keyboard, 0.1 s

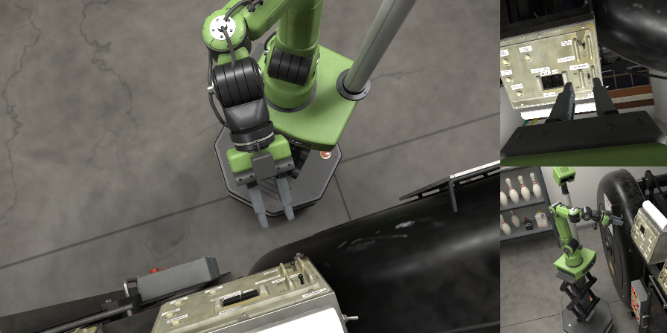R 31 757 73, 26 47 -84, 95 1 30, 33. Camera 2196, -1 98 20, 100 1 0

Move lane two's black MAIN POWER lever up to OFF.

> w2 z40
